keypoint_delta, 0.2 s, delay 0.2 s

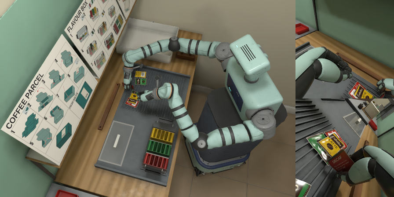R -93 1302 885, 0 100 0, -25 0 -97, 0, tips 13 34 104, 18 45 105, 4 44 106. L -11 1110 716, -34 66 67, 78 -21 59, 0, tips 13 -38 104, 18 -47 105, 3 -43 105. Base. Camera 1343, 2 85 52, 100 -2 0

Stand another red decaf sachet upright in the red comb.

R504471495506500503504500494t502515494i499490496m499495497 L514493498511517487506510492t500503500i500498500m500497500 B500500500
